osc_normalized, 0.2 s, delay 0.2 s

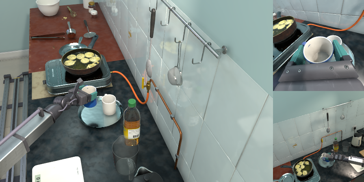R 660 597 173, 75 60 -27, 63 -78 0, 78. Base. Camera 573 -504 1084, 24 73 -64, 96 -29 2

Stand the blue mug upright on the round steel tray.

[0.000, -0.004, -0.120, 0.000, 0.000, 0.000, -0.46, 0.000, 0.000, 0.000]
